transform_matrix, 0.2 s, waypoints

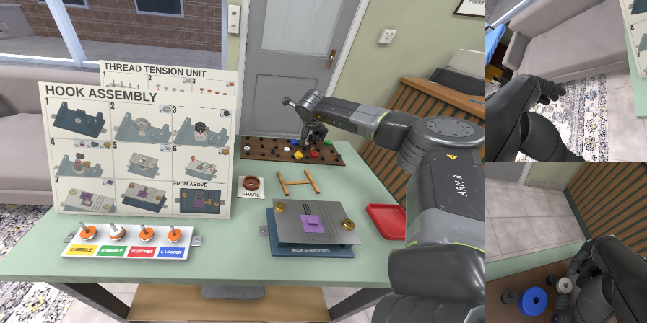R 552 -594 12, 0 1 -100, 22 -98 -1, 16, tips 17 25 107, 17 68 108, 6 43 74, -10 40 66, -21 39 60. L 419 369 312, 0 0 -100, -100 0 0, 96, tips 15 12 123, 21 -106 124, 4 -106 125, -13 -107 122, -28 -104 102. Base. Head -29 32. Camera 152 -44 416, 65 -41 -64, -48 -88 8
right matrix: 0.976 0.216 0.000 0.552 0.216 -0.976 0.007 -0.594 0.002 -0.006 -1.000 0.012; gripper: 0.016; thumb: 0.017 0.025 0.107; index: 0.017 0.068 0.108; middle: 0.006 0.043 0.074; ring: -0.010 0.040 0.066; little: -0.021 0.039 0.060
left matrix: 0.001 -1.000 -0.003 0.419 -1.000 -0.001 0.001 0.369 -0.001 0.003 -1.000 0.312; gripper: 0.096; thumb: 0.015 0.012 0.123; index: 0.021 -0.106 0.124; middle: 0.004 -0.106 0.125; ring: -0.013 -0.107 0.122; little: -0.028 -0.104 0.102
base: 0.000 0.000 0.000
head: -0.505 0.560

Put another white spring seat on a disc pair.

right matrix: 0.976 0.216 0.001 0.553 0.216 -0.976 0.006 -0.595 0.003 -0.006 -1.000 0.004; thumb: 0.017 0.026 0.107; little: -0.022 0.040 0.058
left matrix: 0.001 -1.000 -0.002 0.418 -1.000 -0.001 0.001 0.369 -0.001 0.002 -1.000 0.312
head: -0.491 0.562
